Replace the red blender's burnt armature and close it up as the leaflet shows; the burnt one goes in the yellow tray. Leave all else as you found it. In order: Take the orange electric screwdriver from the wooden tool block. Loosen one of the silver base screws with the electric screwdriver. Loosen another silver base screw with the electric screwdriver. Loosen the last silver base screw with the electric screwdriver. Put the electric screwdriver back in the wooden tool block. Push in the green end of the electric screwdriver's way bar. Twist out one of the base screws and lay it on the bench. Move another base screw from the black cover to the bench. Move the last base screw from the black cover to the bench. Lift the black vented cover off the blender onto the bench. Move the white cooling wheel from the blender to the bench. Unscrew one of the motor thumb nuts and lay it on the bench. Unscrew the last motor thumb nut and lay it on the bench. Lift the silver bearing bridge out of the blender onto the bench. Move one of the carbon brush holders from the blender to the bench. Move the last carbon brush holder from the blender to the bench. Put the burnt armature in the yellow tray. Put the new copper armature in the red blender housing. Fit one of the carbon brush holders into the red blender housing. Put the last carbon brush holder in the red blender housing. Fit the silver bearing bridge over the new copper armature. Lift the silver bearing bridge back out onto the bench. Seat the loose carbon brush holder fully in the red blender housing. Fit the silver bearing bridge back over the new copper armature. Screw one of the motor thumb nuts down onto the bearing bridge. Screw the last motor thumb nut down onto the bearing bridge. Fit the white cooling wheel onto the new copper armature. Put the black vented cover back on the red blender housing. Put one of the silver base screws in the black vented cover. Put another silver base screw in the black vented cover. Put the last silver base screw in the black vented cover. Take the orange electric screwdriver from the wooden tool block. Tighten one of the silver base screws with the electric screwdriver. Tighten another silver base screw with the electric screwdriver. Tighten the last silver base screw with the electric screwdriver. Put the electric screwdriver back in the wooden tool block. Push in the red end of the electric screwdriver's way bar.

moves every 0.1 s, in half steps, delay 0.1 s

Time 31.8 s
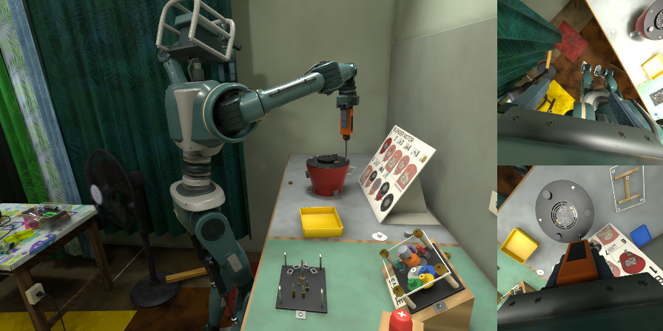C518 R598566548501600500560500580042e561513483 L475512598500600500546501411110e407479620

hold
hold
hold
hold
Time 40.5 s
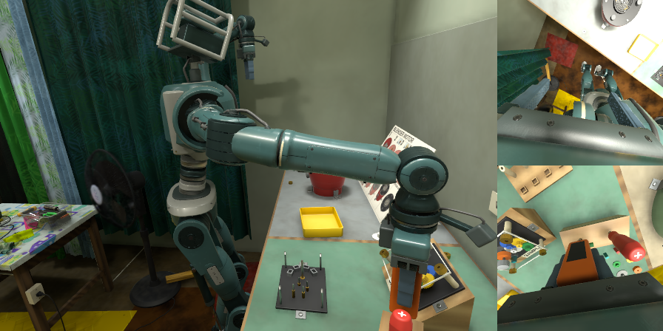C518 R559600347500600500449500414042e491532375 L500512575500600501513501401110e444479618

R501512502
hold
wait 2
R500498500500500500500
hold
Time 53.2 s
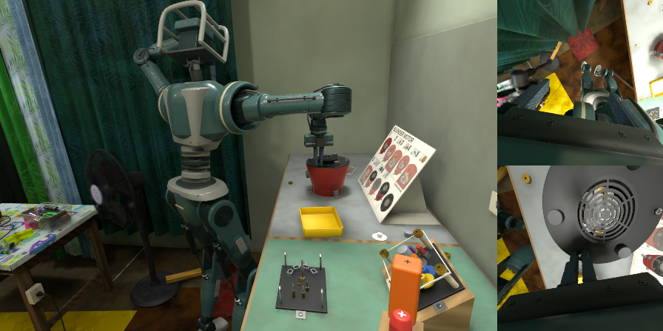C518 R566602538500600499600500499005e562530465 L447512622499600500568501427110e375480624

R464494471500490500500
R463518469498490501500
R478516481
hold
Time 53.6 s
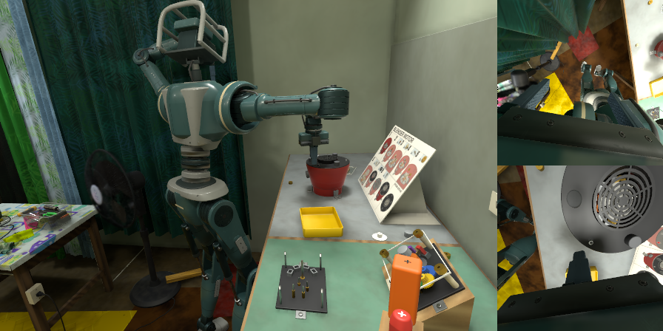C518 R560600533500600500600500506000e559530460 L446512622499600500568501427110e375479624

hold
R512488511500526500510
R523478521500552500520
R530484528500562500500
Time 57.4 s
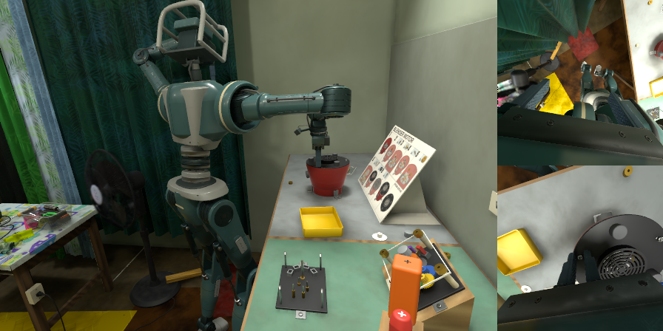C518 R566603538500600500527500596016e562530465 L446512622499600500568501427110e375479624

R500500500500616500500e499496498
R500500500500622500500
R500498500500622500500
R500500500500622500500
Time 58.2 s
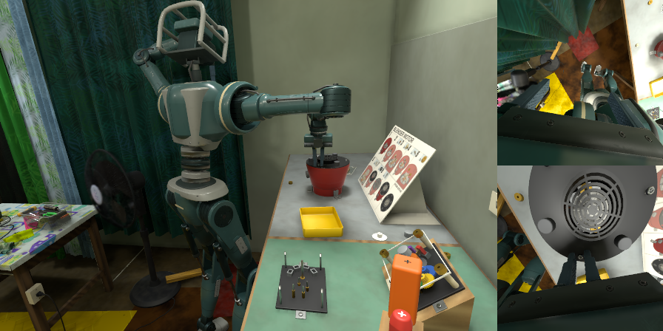C518 R566603538500600500592500461016e562530465 L446512622499600500568501427110e375480624

R500500500500620500500
R500500500500622500500e500498500
R500500500500622500500
R500500500500622500500
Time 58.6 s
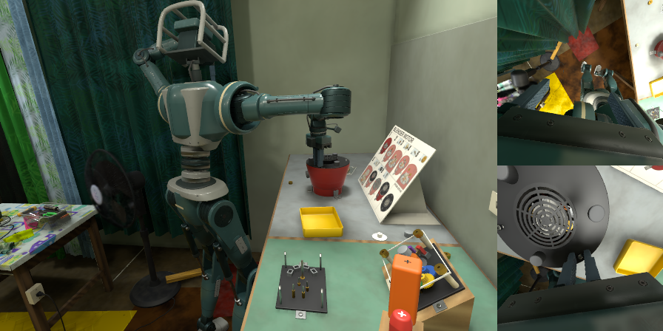C518 R566603538500600500530500404016e562531465 L446512622499600500568501427110e375480624

R500500500500620500500
R500500500500612500484e500498500
R500500500500572500500
R500500500500530500500
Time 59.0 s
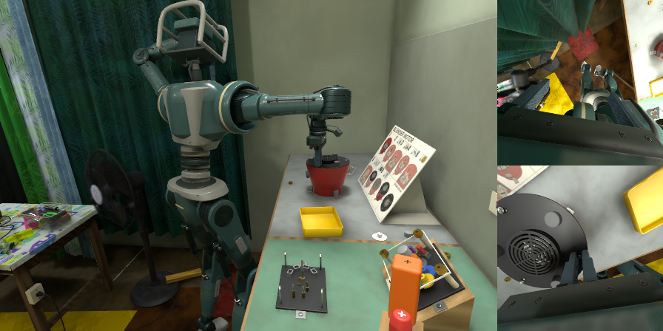C518 R566603538500600500451500413009e562531465 L446512622499600500568501427110e375479624

hold
hold
hold
R500500500500450500500
R500500500500402500500
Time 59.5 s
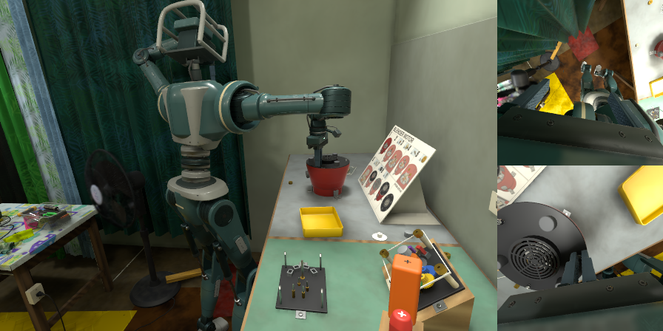C518 R566603538500600500446500416008e562531465 L446512622499600500568501427110e375479624

R500500500500382500500
R500500500500380500500e499496503
R500500500500378500500
R500500500500380500500
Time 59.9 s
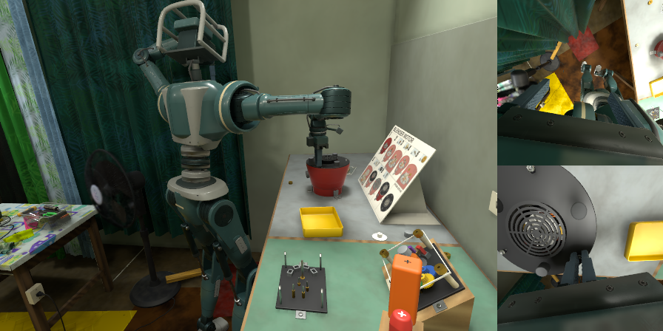C518 R566603538500600500520500402008e562531465 L446512622499600500568501427110e375479624

R500500500500380500500
R500500500500378500500e499496498
R501500502500378500500
R501500502500378500500
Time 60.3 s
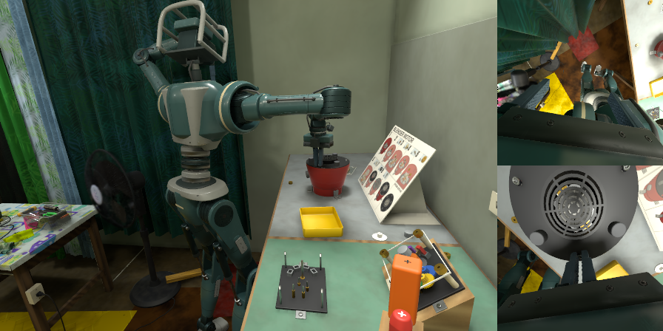C518 R566603538500600500588500452008e562531465 L446512622499600500568501427110e375479624

R500500500500380500500
R500500500500380500500e499498498
R498500501501378502500
R498500501500380500500
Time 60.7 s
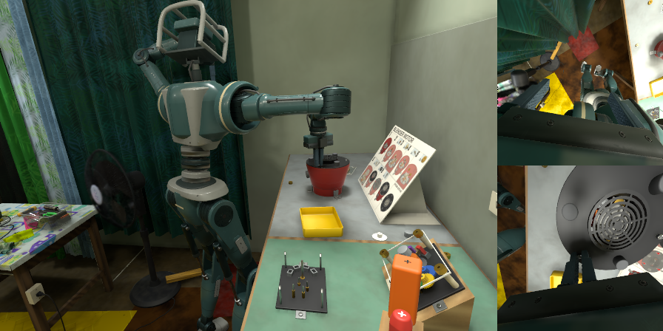C518 R566603538500600500589500546008e562530465 L446512622499600500568501427110e375479624

R498500501500380500500e501494504
R498500501500388500500
R498498501498426501500
hold
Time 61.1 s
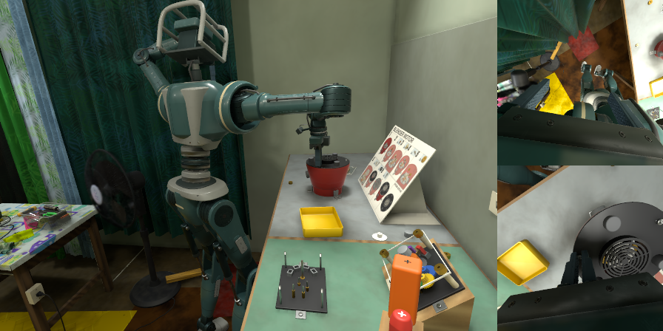C518 R566603538501600500534500594008e562530465 L446512622499600500568501427110e375479624

hold
R498498501501500502500
hold
hold
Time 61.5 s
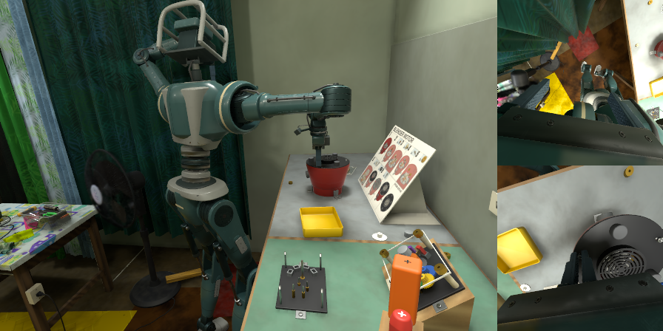C518 R566603538500600500522500598008e562530465 L446512622499600500568501427110e375479624

R498500501
R498502501500500500510
R498502501500500500508
hold
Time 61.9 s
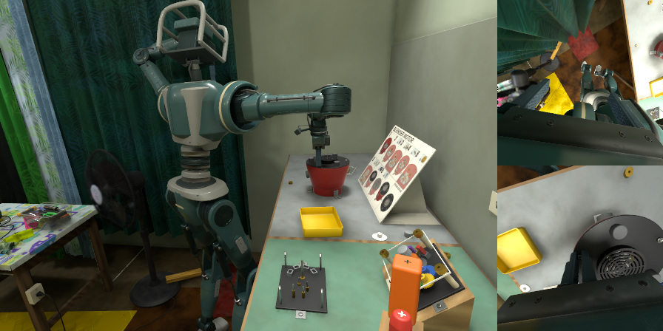C518 R566603538500600500521500598012e562530465 L446512622499600500568501427110e375479624

hold
R502500499500508500500
R502500499500550500500
R500500500500594500500
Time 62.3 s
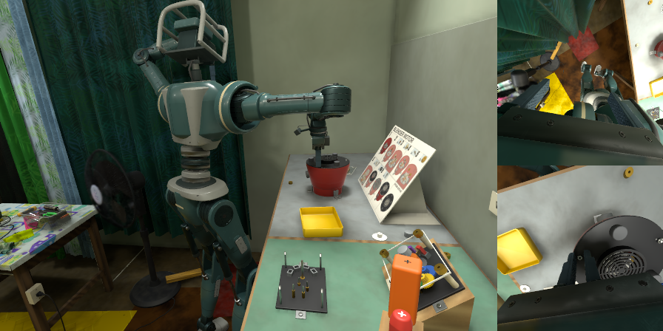C518 R566603538500600500523500597016e562530465 L446512622499600500568501427110e375479624

R500500500500616500500
R500500500500620500500e499496498
R500500500500622500500
R500498500500620500500
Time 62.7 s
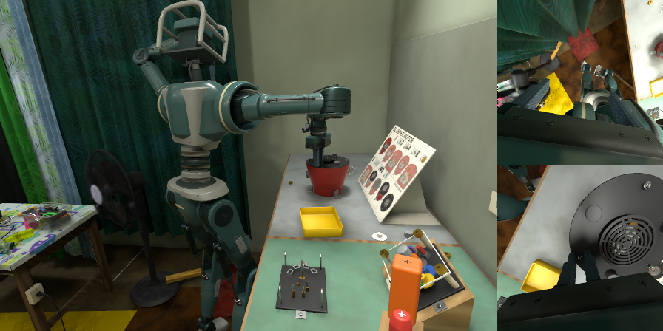C518 R566603538500600500583500555016e562530465 L446512622499600500568501427110e375480624

R500500500500622500500
R500500500500620500500
R500500500500620500500e499496503
R500500500500620500500
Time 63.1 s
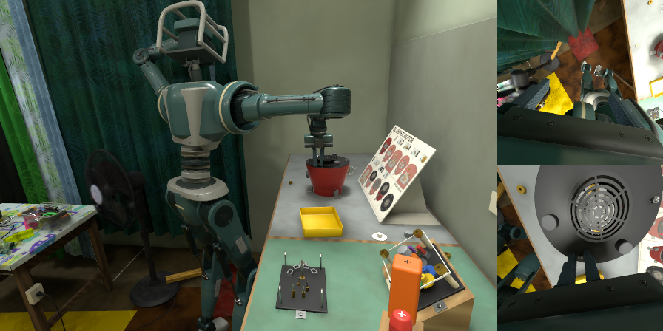C518 R566603538500600500596500472016e562531465 L446512622499600500568501427110e375480624

R500500500499622498500
R500500500500622500500
R500500500500620500500
R500500500500620500500e500494500
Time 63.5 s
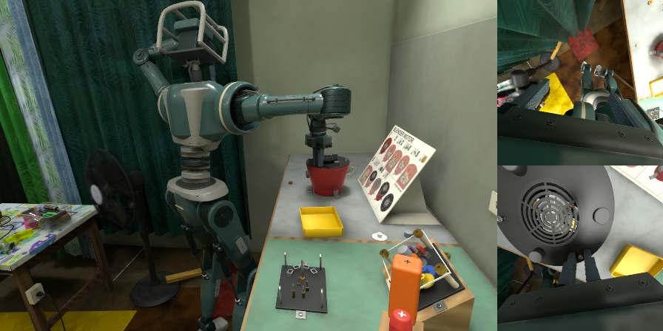C518 R566603538500600500540500408016e562531465 L446512622499600500568501427110e375480624

R500500500500622500500
R500500500500614500484
R500502500500574500500
R500500500500528500500
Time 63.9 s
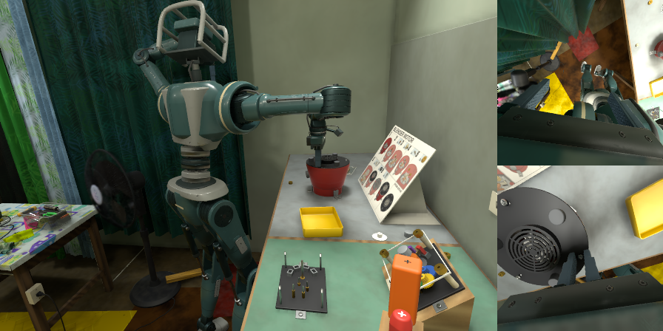C518 R566603538500600500457500410013e562530465 L446512622499600500568501427110e375480624

hold
hold
hold
R500500500500450500500
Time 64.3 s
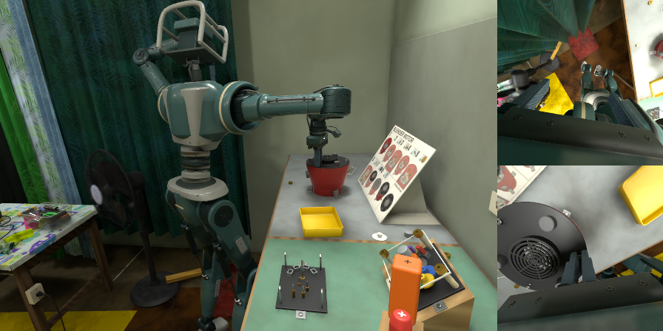C518 R566603538500600500446500416008e562531465 L446512622499600500568501427110e375480624

R500500500500402500500
R500500500500382500500
R500500500500380500500e499492503
R500500500500378500500
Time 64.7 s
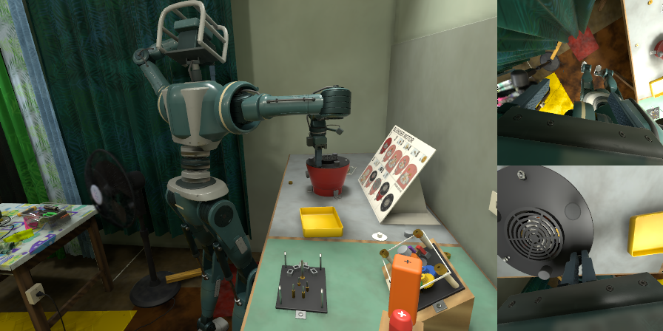C518 R566603538500600500509500400008e562531465 L446512622499600500568501427110e375480624

R500500500500378500500
R501500502500378500500
R501500502500380500500
R501500502500380500500
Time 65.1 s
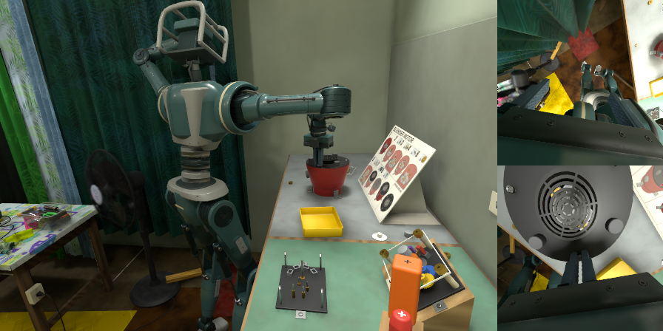C518 R566603538500600500582500443008e562530465 L446512622499600500568501427110e375480624

R500500500500380500500e500496500
R500500500500378500500
R500500500500378500500
R500500500500378500500
